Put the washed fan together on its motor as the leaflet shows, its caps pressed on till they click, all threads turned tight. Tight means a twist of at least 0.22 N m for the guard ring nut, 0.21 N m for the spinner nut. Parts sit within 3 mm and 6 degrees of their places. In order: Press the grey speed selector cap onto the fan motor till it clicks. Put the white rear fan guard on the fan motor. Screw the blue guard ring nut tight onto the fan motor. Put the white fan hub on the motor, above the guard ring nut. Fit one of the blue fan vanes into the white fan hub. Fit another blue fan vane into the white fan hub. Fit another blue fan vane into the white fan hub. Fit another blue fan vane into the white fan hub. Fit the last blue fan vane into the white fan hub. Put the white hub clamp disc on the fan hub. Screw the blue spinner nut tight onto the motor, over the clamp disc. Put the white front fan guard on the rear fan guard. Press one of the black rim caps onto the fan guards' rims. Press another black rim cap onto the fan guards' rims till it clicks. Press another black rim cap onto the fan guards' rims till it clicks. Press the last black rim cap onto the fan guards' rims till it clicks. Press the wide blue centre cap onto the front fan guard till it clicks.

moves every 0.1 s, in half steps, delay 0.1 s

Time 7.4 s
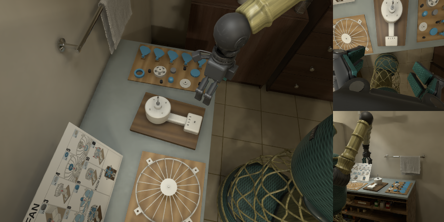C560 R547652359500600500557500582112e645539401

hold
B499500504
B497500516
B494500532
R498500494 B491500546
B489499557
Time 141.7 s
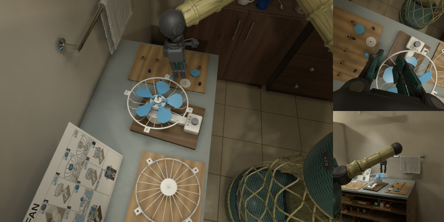C560 R527684408515599498485500401034e627606465

R536560573504514522500
R533572561505512515500
R527582548503508510500
R519590536501506504500e523540520
R513590521e503538511
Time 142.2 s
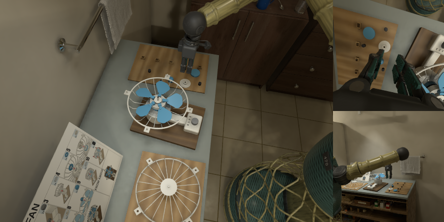C560 R536703426500600500475499403034e643617475

R507584510e491532505
R503564503
R500544500
R499524498
R501508498500502500500
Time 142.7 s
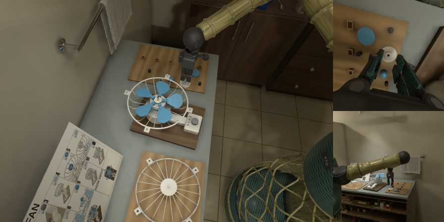C560 R537721428500600500474500403034e640622476

hold
hold
hold
R500510500
R502524499502500499500
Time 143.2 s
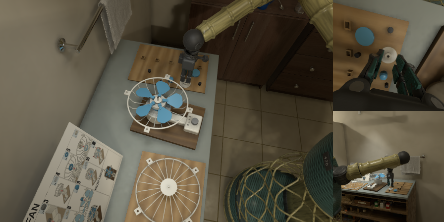C560 R537721428500600500473500404034e640623476

R502534499
R499534498
R499528498
R502522499e499514502
R502512499
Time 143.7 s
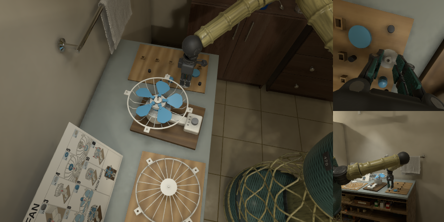C560 R538730428500600500473500404034e638625475

hold
hold
R499498498501500502466
hold
R500500500500500500500
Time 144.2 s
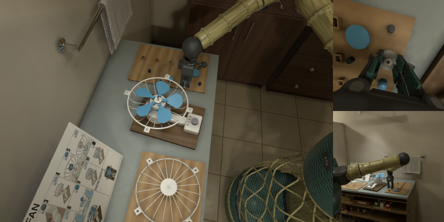C560 R538731428500600500473500404030e638625476

hold
hold
hold
R499478498
R499456496
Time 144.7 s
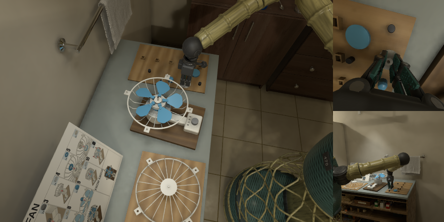C560 R538730428500600500473500404018e638625476

R498430492
R494412487500502500500e512474498
R485402477e500468492
R478402467499504498500e487462485
R468406455499506498500e472458477
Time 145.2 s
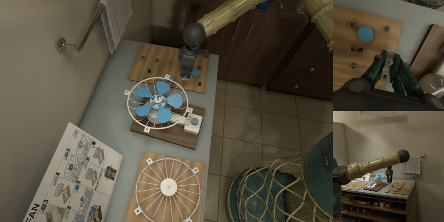C560 R534706424499600500472500404018e640617474

R463412446500506500500e459456468
R456422436500508500500e451452462
R450432430500508500500e441458457
R445442422500508500500e435460451
R445450421500510500500e434462447
